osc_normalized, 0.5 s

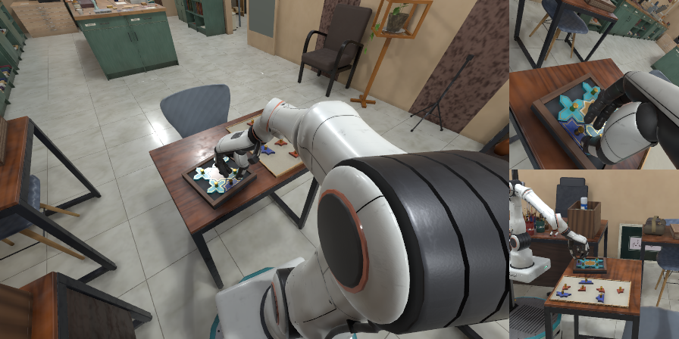R 492 19 80, 2 3 -100, 73 68 4, 20, tips 21 46 177, 33 87 178, 9 88 178, -14 57 93, -30 56 85. Base. Camera 14 127 612, 64 -26 -73, -37 -93 0

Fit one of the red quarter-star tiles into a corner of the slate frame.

[0.343, -0.606, 0.080, -0.013, 0.016, -0.114, 0.70, 0.000, 0.000, 0.000, 0.000, 0.000, 0.000, 0.000, 0.000, 0.000, -0.006, 0.000, 0.006, 0.000, 0.000, 0.000, 0.000, 0.000, 0.000]
